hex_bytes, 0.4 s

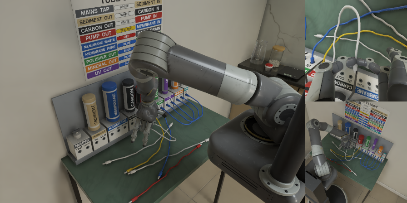R -20 744 887, 2 99 15, -50 14 -86, 0, tips 0 -11 159, 30 95 176, 0 9 160, -30 107 171. Base. Camera 1715, 0 55 84, 100 0 0

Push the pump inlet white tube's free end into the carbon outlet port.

5E564799088084AAA1FFF800800800800800800800800800800800800800800800
